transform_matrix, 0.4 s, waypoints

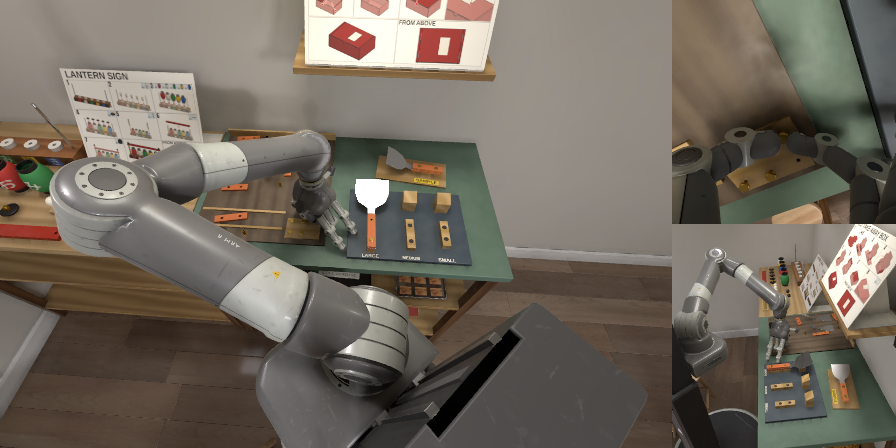R 430 -171 23, -1 0 -100, -96 -28 1, 5, tips 0 -15 157, 30 114 165, 0 12 160, -30 115 165. Base. Head -40 56. Camera -5 111 770, 43 -36 -83, -64 -77 0
matrix: 0.284 -0.959 -0.007 0.430 -0.959 -0.284 -0.004 -0.171 0.002 0.008 -1.000 0.023; gripper: 0.005; thumb: 0.000 -0.015 0.157; index: 0.030 0.114 0.165; middle: 0.000 0.012 0.160; ring: -0.030 0.115 0.165
base: 0.000 0.000 0.000
head: -0.690 0.974

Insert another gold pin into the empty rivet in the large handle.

matrix: 0.296 -0.955 -0.007 0.430 -0.955 -0.296 -0.004 -0.170 0.002 0.008 -1.000 0.046; gripper: 0.000; thumb: 0.000 -0.014 0.157; index: 0.030 0.111 0.168; middle: 0.000 0.009 0.159; ring: -0.030 0.117 0.164
